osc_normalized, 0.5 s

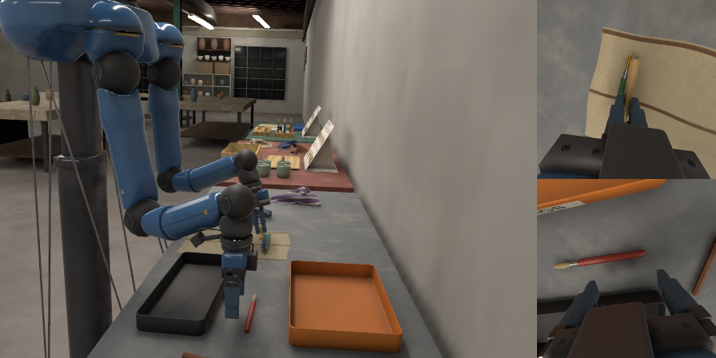R 411 -439 857, 0 0 -100, 0 -100 0, 94. L 434 43 858, 26 -17 -95, -97 -6 -25, 12. Base. Camera 517 -1359 1342, -4 97 -22, 100 5 4

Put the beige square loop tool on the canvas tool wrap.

[0.000, 0.000, 0.000, 0.000, 0.000, 0.000, -1.00, -0.044, 0.035, -0.175, 0.018, -0.011, -0.078, 0.80, 0.000, 0.000, 0.000]
